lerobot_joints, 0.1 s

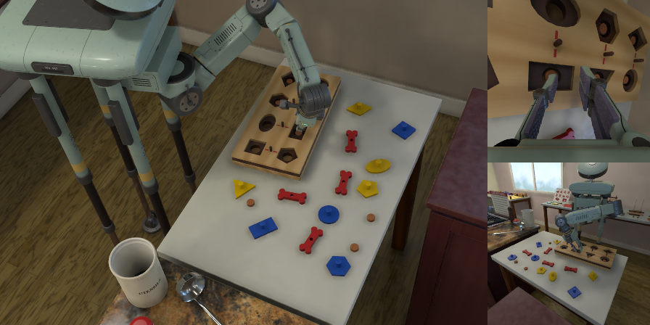R joints -49 117 90 114 -117 -109 -62, 594 22 74, -25 43 -87, 6 90 43, 34. Torso joints 618. Base. Camera 850 -1255 1501, -22 59 -78, 97 22 -10
{"j1.pos": -49.0, "j2.pos": 117.3, "j3.pos": 90.2, "j4.pos": 113.9, "j5.pos": -116.7, "j6.pos": -108.8, "j7.pos": -62.2, "grip.pos": 29, "t1.pos": 617.8, "forward.pos": 0.0, "left.pos": 0.0, "turn_left.pos": 0.0}

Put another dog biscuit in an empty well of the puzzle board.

{"j1.pos": -50.1, "j2.pos": 118.3, "j3.pos": 88.3, "j4.pos": 112.2, "j5.pos": -117.5, "j6.pos": -110.9, "j7.pos": -60.1, "grip.pos": 29, "t1.pos": 617.8, "forward.pos": -0.1, "left.pos": 0.1, "turn_left.pos": 0.0}
